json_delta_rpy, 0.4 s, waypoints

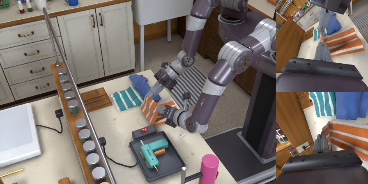R 559 -28 894, 76 1 -65, -65 -2 -76, 3. L 558 72 892, 24 -90 -36, -73 8 -68, 3. Base. Camera 948 925 1780, -25 -72 -64, -93 36 -4

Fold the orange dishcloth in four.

{"right": {"position": {"x": -16.8, "y": 0.3, "z": -4.9}, "rotation": {"roll": 0.2, "pitch": 1.1, "yaw": 0.0}, "grip": 0.00}, "left": {"position": {"x": -17.8, "y": 0.5, "z": -4.9}, "rotation": {"roll": 0.2, "pitch": 2.1, "yaw": -0.7}, "grip": 0.05}, "base": {"forward": 0.1, "left": 0.0, "turn_left": 0.0}}
